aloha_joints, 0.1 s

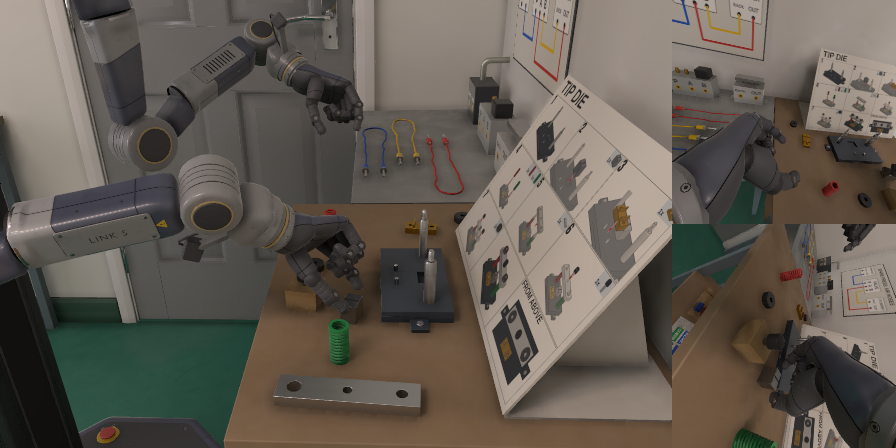R joints -1 -3 -12 101 20 -51 -79, 475 -76 40, 58 -19 -79, 30 95 -1, 25, tips 15 19 124, 15 75 126, 6 44 74, -10 40 66, -21 39 59. L joints 19 10 28 103 51 -92 -5, 448 289 154, 19 -72 -67, -97 -26 0, 31, tips 15 -15 124, 15 -78 125, 6 -44 74, -10 -40 66, -21 -39 60. Torso joints 593. Base. Camera 511 -722 468, -7 89 -45, 100 6 -3
[0.339, 0.171, 0.480, 1.790, 0.892, -1.599, -0.079, 0.32, 0.015, -0.015, 0.124, 0.015, -0.078, 0.125, 0.006, -0.044, 0.074, -0.010, -0.040, 0.066, -0.021, -0.039, 0.060, -0.013, -0.057, -0.214, 1.761, 0.341, -0.885, -1.375, 0.26, 0.015, 0.019, 0.124, 0.015, 0.075, 0.126, 0.006, 0.044, 0.074, -0.010, 0.040, 0.066, -0.021, 0.039, 0.059, 0.593, 0.000, 0.000, 0.000]

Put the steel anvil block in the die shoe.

[0.339, 0.171, 0.480, 1.790, 0.892, -1.599, -0.079, 0.33, 0.015, -0.015, 0.124, 0.015, -0.079, 0.125, 0.006, -0.044, 0.074, -0.010, -0.040, 0.065, -0.021, -0.040, 0.060, -0.013, -0.063, -0.212, 1.738, 0.350, -0.856, -1.390, 0.19, 0.015, 0.024, 0.124, 0.015, 0.069, 0.126, 0.006, 0.044, 0.075, -0.010, 0.041, 0.066, -0.021, 0.040, 0.059, 0.593, 0.000, 0.000, 0.000]
